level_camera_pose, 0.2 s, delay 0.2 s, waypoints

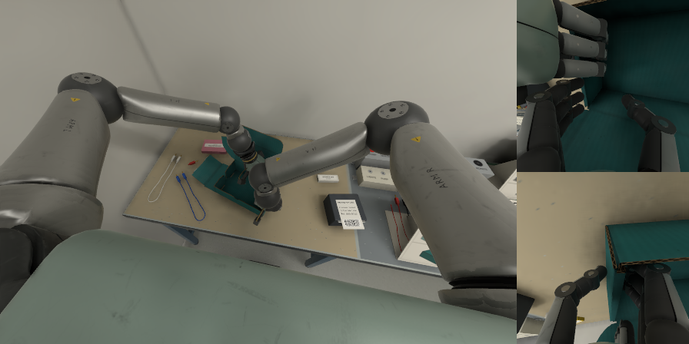R 50 667 288, 11 95 29, -89 -4 46, 8, tips 0 -3 143, 23 24 146, 0 24 147, -23 23 146. L 26 609 361, 37 92 -11, -74 37 56, 57, tips 0 38 145, 23 -36 147, 0 -36 147, -23 -36 146. Base. Head 11 56. Camera 703, 0 83 56, 100 0 0
R513667322511595529411496546008t500500500i500500500m500500500r500500500 L507652340537592489426537556057t500500500i500500500m500500500r500500500 B500500500 E500500

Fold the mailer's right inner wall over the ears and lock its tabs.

R513667322511595529411496546012t500496502i500501501m500500501r500495500 L500656343537592489426537556055m500500499
